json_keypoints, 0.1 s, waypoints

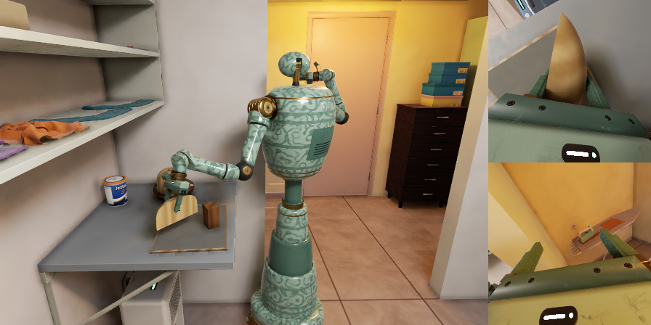R 323 -359 644, 86 50 -7, 48 -86 -18, 110. L 71 724 143, -5 36 -93, 99 17 1, 63. Base. Camera -1029 1234 718, 73 -61 -31, -65 -76 -1
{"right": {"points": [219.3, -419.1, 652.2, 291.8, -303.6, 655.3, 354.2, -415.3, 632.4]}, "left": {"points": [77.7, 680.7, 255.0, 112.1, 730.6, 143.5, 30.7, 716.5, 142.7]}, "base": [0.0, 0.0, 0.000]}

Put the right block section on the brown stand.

{"right": {"points": [219.0, -420.1, 652.0, 291.4, -304.4, 655.0, 353.9, -416.1, 632.1]}, "left": {"points": [139.4, 638.0, 296.4, 187.2, 672.1, 186.2, 122.9, 696.2, 187.2]}, "base": [0.5, -0.4, 0.000]}
